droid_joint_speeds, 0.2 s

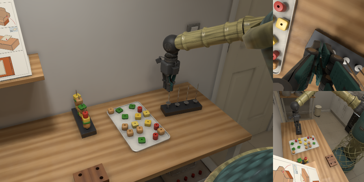R joints 122 43 37 84 -61 -66 24, 842 -406 154, 0 0 -100, 0 -100 0, 4. Torso joints 681. Base. Camera 30 260 814, 72 -42 -55, -50 -86 1

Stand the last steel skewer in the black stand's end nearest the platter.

[-0.05, 0.00, -0.01, 0.01, -0.03, 0.06, 0.02, 1.00, -0.002, 0.000, 0.000, 0.00]
